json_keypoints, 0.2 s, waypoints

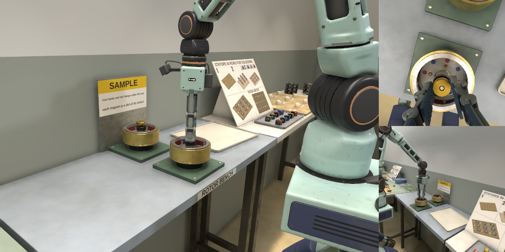R 389 -48 108, 0 0 -100, 37 -93 0, 28. Base. Camera 61 640 358, 42 -86 -29, -89 -45 4
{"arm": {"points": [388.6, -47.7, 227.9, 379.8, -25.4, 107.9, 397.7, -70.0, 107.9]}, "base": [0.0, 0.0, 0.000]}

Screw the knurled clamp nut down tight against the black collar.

{"arm": {"points": [388.5, -47.7, 228.8, 378.0, -20.5, 108.8, 399.3, -74.8, 108.8]}, "base": [0.0, -0.1, 0.000]}
